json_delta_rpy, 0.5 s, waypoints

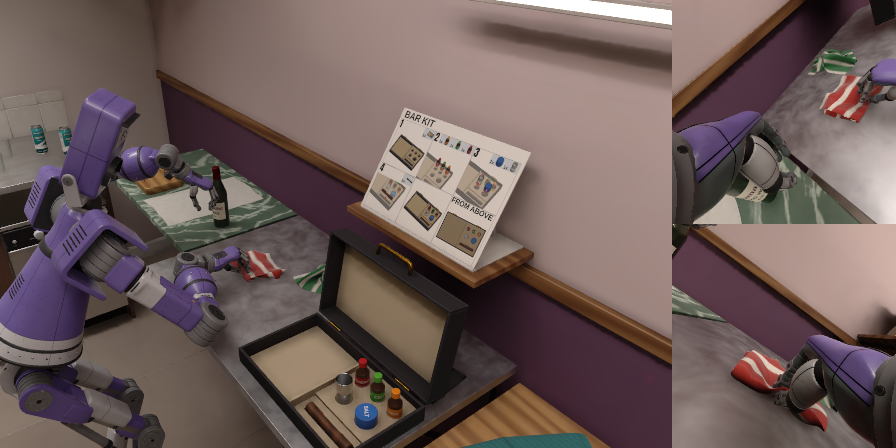R 524 -3 23, 61 1 -79, 79 0 61, 0, tips 13 34 125, 22 46 124, 4 51 125, -12 47 122. L 516 255 147, -1 0 -100, -91 41 0, 25, tips 15 -27 125, 21 -67 125, 4 -67 125, -13 -67 122. Base. Camera -170 -1491 1077, 51 71 -48, 81 -59 0

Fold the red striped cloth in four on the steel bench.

{"right": {"position": {"x": -3.3, "y": 0.1, "z": -0.5}, "rotation": {"roll": 0.1, "pitch": -0.5, "yaw": 0.0}, "thumb": {"thumb_x": 4.0, "thumb_y": 24.0, "thumb_z": -8.9}, "index": {"index_x": -2.9, "index_y": -11.6, "index_z": -5.1}, "middle": {"middle_x": 0.4, "middle_y": -6.7, "middle_z": -3.4}, "ring": {"ring_x": 0.1, "ring_y": -0.4, "ring_z": -0.2}}, "left": {"position": {"x": 0.3, "y": 0.1, "z": -0.8}, "rotation": {"roll": 0.0, "pitch": 0.1, "yaw": 0.0}, "thumb": {"thumb_x": -0.2, "thumb_y": 0.4, "thumb_z": -0.3}, "middle": {"middle_x": 0.1, "middle_y": -0.5, "middle_z": 0.2}, "ring": {"ring_x": 0.0, "ring_y": 0.7, "ring_z": 0.3}}, "base": {"forward": 0.2, "left": 0.0, "turn_left": 0.0}}
